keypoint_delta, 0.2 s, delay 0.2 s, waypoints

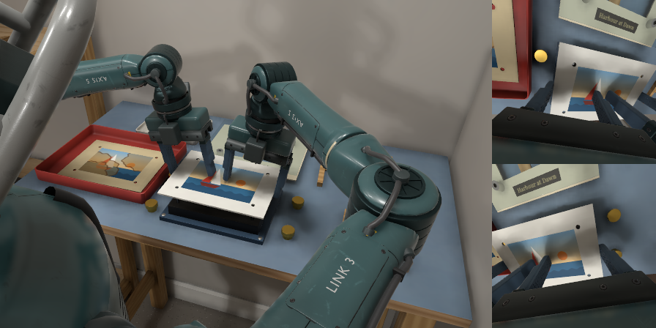R 21 470 621, -13 99 5, 94 14 -32, 91. L -98 468 660, 20 98 -6, 93 -21 -31, 73. Base. Camera 546, 1 57 82, 100 -2 0

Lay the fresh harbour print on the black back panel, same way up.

R496510501501499497493501502 L503510498498498500507499496 B500500500
